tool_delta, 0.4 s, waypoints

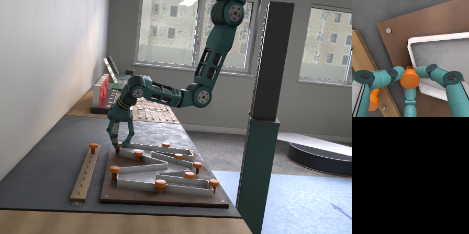R -186 374 1287, 0 100 -3, 79 -2 -61, 23, tips 0 -19 150, 16 9 151, -19 11 151. Base. Camera 422, 2 19 98, 99 -11 0

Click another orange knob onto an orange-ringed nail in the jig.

R500500498500500500502t500498500i501500500m499500500 B500500500
